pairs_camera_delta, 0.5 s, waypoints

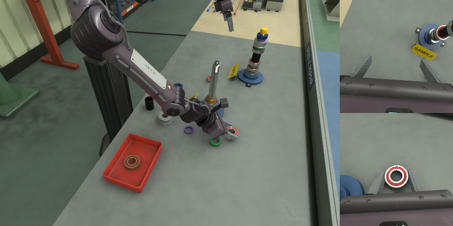R 227 68 830, 76 36 54, 16 70 -70, 50. L 280 -429 1063, 36 65 67, 2 71 -70, 110. Base. Camera 1477, -1 -70 -71

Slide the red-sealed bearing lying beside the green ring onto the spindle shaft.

R: position x=-56 y=-135 z=-112 rotation rx=-0.1 ry=-5.3 rz=-5.6 grip=-10 | L: position x=+0 y=+0 z=+0 | base forward=+0 left=+0 turn_left=+0.0
